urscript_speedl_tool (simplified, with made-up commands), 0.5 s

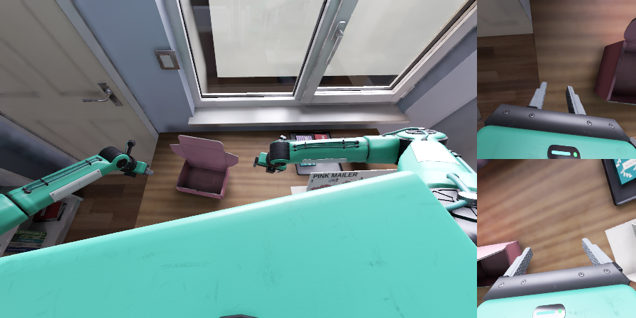R 134 705 357, -6 97 23, 97 10 -20, 104. L -449 743 352, 5 98 20, 98 0 -22, 40. Base. Head -12 60. Camera 865, 0 87 50, 100 0 0

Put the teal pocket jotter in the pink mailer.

right: speedl(in_tool([0.130, 0.047, 0.043, -0.06, -0.13, -0.12]), a=5)
right: rq_move(15)
left: speedl(in_tool([0.000, 0.000, 0.000, 0.00, 0.00, 0.00]), a=5)
left: rq_move(162)
set_base([0.000, 0.000, 0.000])
set_head([0.00, 0.00])
